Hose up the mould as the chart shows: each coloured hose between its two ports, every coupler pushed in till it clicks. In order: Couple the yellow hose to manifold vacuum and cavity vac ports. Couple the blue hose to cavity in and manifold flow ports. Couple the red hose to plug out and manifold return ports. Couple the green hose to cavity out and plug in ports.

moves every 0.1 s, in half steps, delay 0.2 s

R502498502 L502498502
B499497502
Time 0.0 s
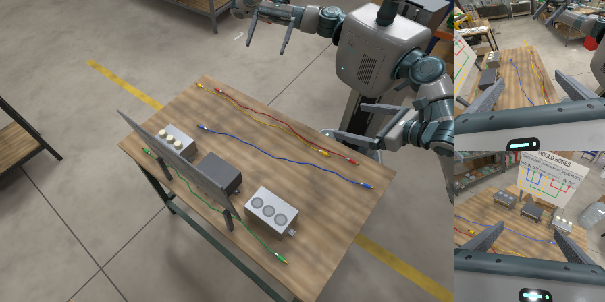C554 R517668491462555425409490539128e499676598 L574672396441544568574495567128e662711349

B496488507
B492476514
B488465522
B485455528
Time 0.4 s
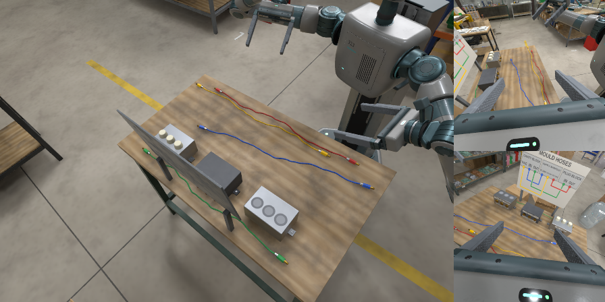C554 R517668492463555425408490537128e496676600 L576672398440544567572495569128e664711355

B482446532
B480440536
B480437538
B480436539
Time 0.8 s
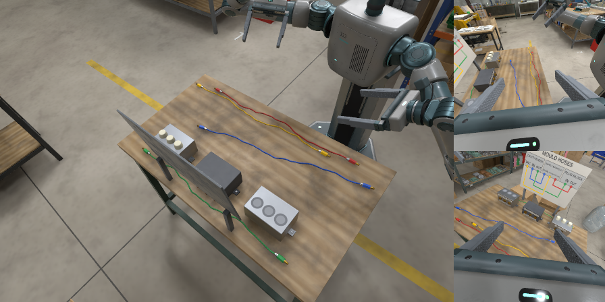C554 R513668504470555422405490529128e484676608 L581672416434544561566495575128e673711379

B480437538
B481441536
B483448531
B486457526
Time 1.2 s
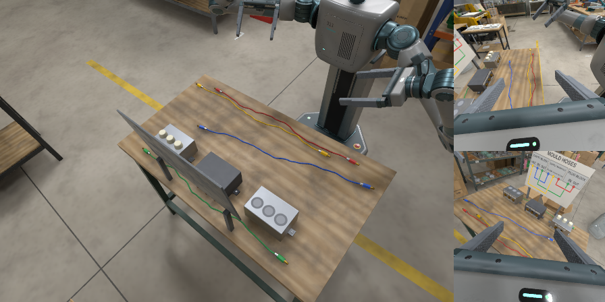C554 R508668516479555419402490518128e467676616 L584672436428544553557495582128e680712409

B489467521
B493478514
hold
hold
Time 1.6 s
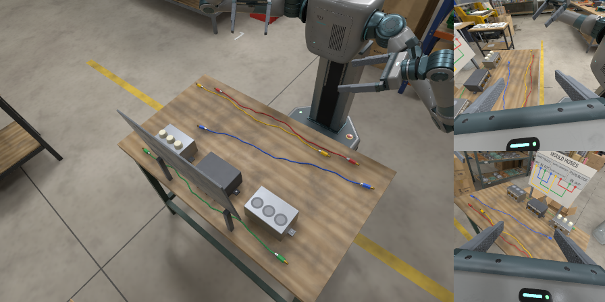C554 R503668523485555418401490512128e457676619 L585672448425545548552495585128e683712427

hold
hold
hold
hold
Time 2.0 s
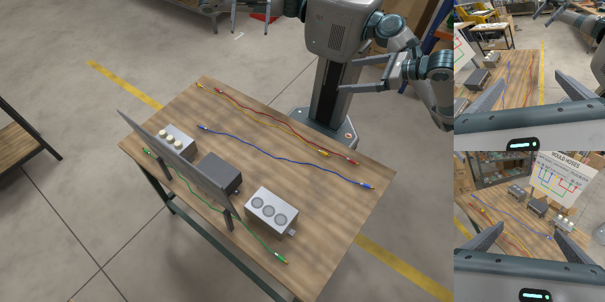C554 R504668522485555418401490512128e457676619 L586672447424544548552495585128e683711427

hold
hold
hold
R490512499502504496460 L492512500502496494460
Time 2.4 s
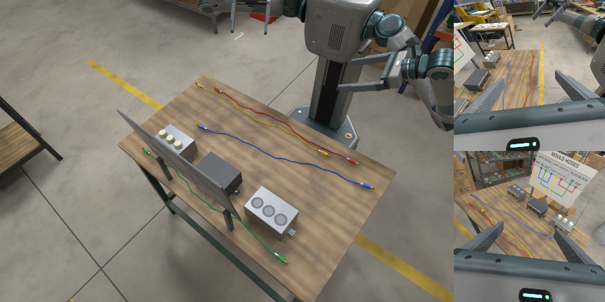C554 R504668522485555418401490512128e457676620 L585672447424544548552495585128e683711427

R476526499505508490460 L480528497507492484460
R456548497509516485460 L463552490512484473460
R438566496511524479460 L449572485518478463460
R420584495516532473460 L437592482521468451460
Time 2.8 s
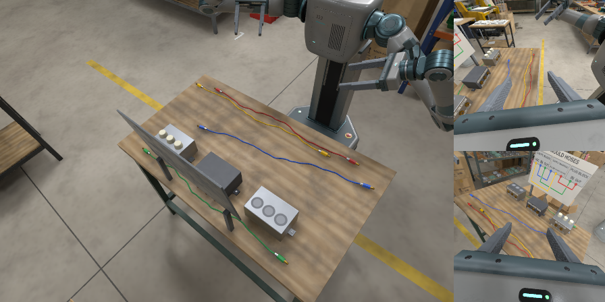C554 R500672522483558420402495517067e457678621 L582677446426549547547487588073e682711427

R410598495518538467482 L431606480525462443476
R404602498518542465500 L431612480526454439500
R404602502520546465500 L433612480526450439500
R408598504520548467500 L441606482522446439500
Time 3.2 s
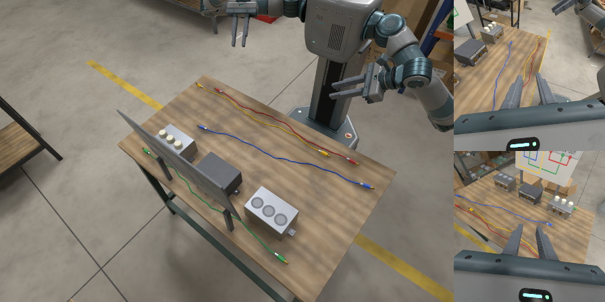C554 R486687520480569430407510536034e457686624 L571693443435564541521464591034e676709425

R411592507520550469500 L447602483520442441500
R415588511518552473500 L455596483517440443500
R419582515518554475500 L461590486515436445500
R423578517517554477500 L469582486511434447500
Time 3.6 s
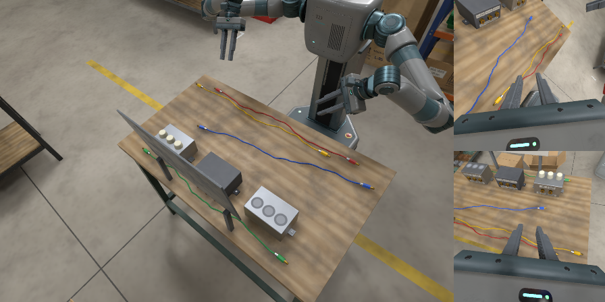C554 R471702521476579444423519561034e457691625 L563710440447579531479453586034e667707423

R427574520517556477500 L475578488509432448500
R431570522515556479500e499514482 L481572489507430452500
R434566524515556481500 L487568489505430454500e442480494
R436562528515558485500 L493560490501428456500e444472495
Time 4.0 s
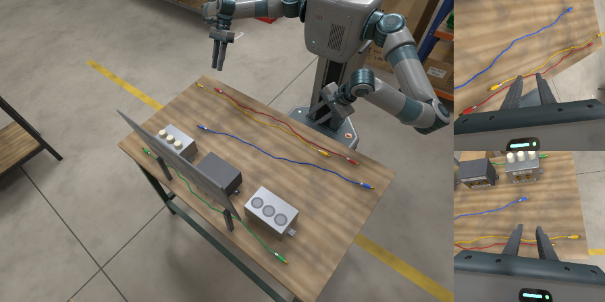C554 R459714524472587460448521582034e457695623 L558723438462591519438460567034e657705421

R440560530515558487500e497502482 L497556488499426458500e452454493
R444556533515558489500e497492484 L503550488494424460500e456448493
R448554535517558491500e497482486 L507548486492424461500e456438493
R450550537514560493500e497480484 L513542489488424465500e456434495
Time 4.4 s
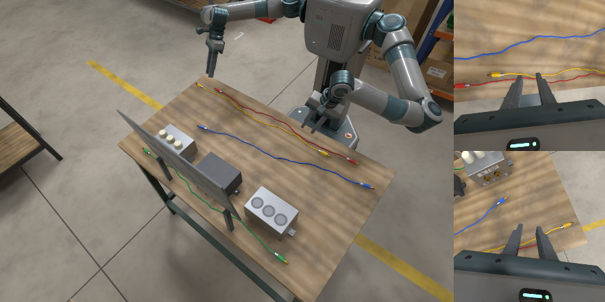C554 R451723528469592474474518595034e457695621 L557731436477597509412476541034e650700420

R454548539514560495500e497478484 L517538487486424467500e456434497
R457546541514560497500e497474488 L523532487482422471500e458426497
R461542544514560499500e497470488 L527528486478422473500e460420504
R467540546514560501500e497464486 L531524484474422474500e458420505
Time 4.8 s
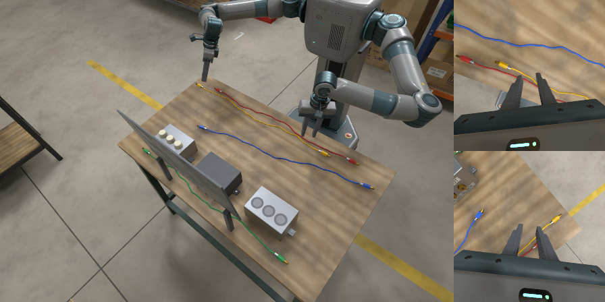C554 R443731534468594492506510599034e457692620 L559738434495600496400495502034e643689420

R471538548514560505500e497462484 L537522480471424476500e459424508
R475536553514560507500e497460484 L541518478469424478500e455426511
R479532553513558509500e497462482 L545514477467426482500e459428514
R483526551513554509500e499466484 L544510477467432484500e463432514
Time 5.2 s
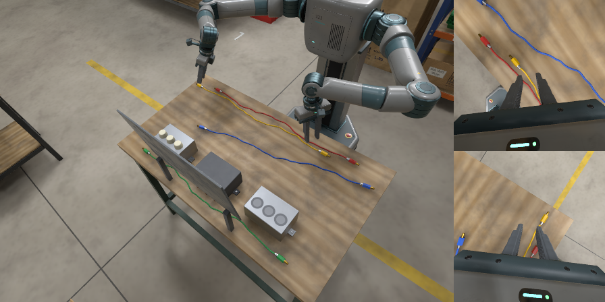C554 R437738541467594510538503592034e456686618 L564742431513598483408506460034e637677421

R489524547511546511500e499472484 L541508478469442488500e465446514
R492526538509536509500e499486484 L531512484475454490500e469458512
R496530526506526506500 L523518491480468495500e471474510
R497530514504516504500 L512524497488482497500
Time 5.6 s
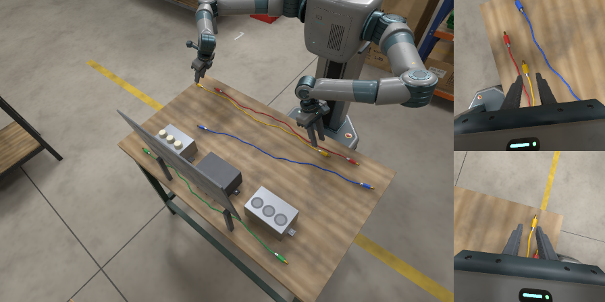C554 R435743548467591525561500579034e456681616 L570744428528593474427503431034e632667423

R500530504 L506526500
L504520500
R502510500
L502504502500500500500
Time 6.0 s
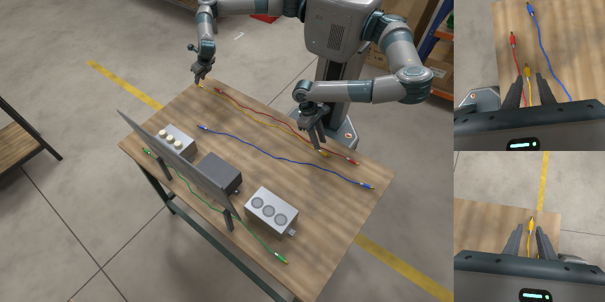C554 R434748550468590529567500574034e456683615 L571748427531591472433500426034e630666423

L502500502
hold
hold
hold
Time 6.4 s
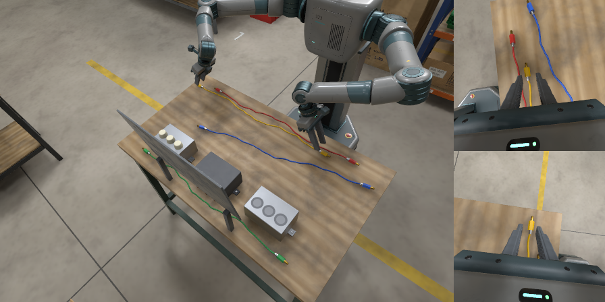C554 R434749550468590529567500574034e456683615 L571749427532591472433500426034e629667423

hold
R504496500 L504498502
R506494500 L504496502
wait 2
L504498500
hold
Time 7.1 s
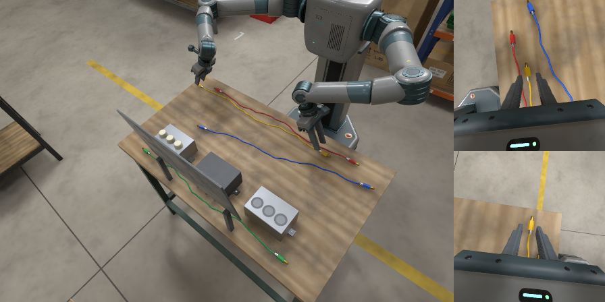C554 R434748550468590529567500575034e456683615 L571748427531591472433500426034e630666423

hold
R502500502 L504502500500500500490
R502504502 L506504500500498500500
R504508504 L508510500
R506510504 L510510501
